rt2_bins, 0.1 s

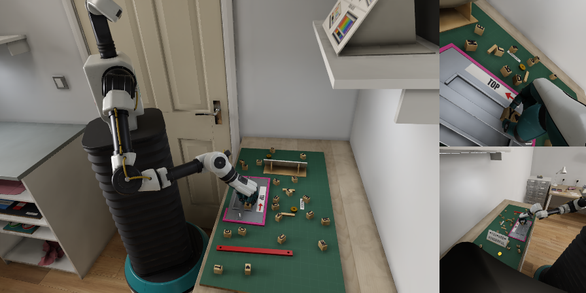R 387 -452 43, 1 0 -100, 88 -48 1, 10, tips 16 30 124, 15 65 125, 7 45 63, -10 43 56, -22 41 51. Base. Camera 118 -1195 789, 20 83 -52, 96 -28 -9

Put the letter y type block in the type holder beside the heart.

0 128 128 128 128 128 128 217 128 126 128 128 130 128 128 128 128 128 128 128 128 128 128 128 128 128
